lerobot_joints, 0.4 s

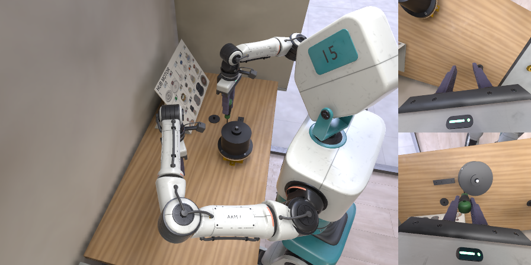R joints 108 29 -87 91 -74 101 -121, 462 -116 239, 0 0 -100, -10 99 0, 32. L joints 115 44 -99 97 109 -97 103, 460 220 226, 0 0 -100, -77 64 0, 50. Torso joints 373. Base. Camera 54 625 1052, 40 -52 -75, -82 -57 -4
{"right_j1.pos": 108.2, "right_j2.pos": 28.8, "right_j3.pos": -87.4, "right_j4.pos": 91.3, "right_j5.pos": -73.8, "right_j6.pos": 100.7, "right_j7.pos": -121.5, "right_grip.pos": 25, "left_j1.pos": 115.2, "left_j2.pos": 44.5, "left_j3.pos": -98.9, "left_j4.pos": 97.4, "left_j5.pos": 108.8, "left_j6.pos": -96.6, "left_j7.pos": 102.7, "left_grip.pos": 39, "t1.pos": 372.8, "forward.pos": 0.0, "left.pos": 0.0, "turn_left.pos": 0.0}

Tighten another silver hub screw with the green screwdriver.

{"right_j1.pos": 107.7, "right_j2.pos": 28.8, "right_j3.pos": -87.6, "right_j4.pos": 91.7, "right_j5.pos": -74.2, "right_j6.pos": 100.2, "right_j7.pos": -120.7, "right_grip.pos": 0, "left_j1.pos": 115.2, "left_j2.pos": 44.4, "left_j3.pos": -98.9, "left_j4.pos": 97.4, "left_j5.pos": 108.8, "left_j6.pos": -96.6, "left_j7.pos": 102.7, "left_grip.pos": 39, "t1.pos": 372.8, "forward.pos": 0.0, "left.pos": 0.0, "turn_left.pos": 0.0}
